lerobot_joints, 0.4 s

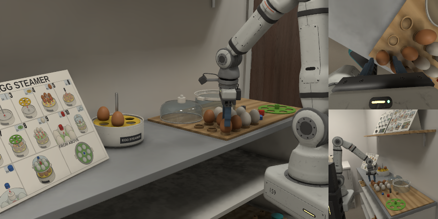R joints 73 2 133 -5 42 -43, 149 -345 62, -4 -7 -100, -44 -89 8, 54. Torso joints 432. Base. Camera 998 974 477, -41 -88 -24, -91 42 0
{"j1.pos": 73.3, "j2.pos": 2.4, "j3.pos": 132.7, "j4.pos": -5.1, "j5.pos": 41.7, "j6.pos": -43.5, "grip.pos": 49, "t1.pos": 432.5, "forward.pos": 0.0, "left.pos": 0.0, "turn_left.pos": 0.0}

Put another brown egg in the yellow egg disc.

{"j1.pos": 73.2, "j2.pos": 3.8, "j3.pos": 133.7, "j4.pos": -5.4, "j5.pos": 39.1, "j6.pos": -43.0, "grip.pos": 49, "t1.pos": 432.5, "forward.pos": 0.1, "left.pos": 0.0, "turn_left.pos": 0.0}
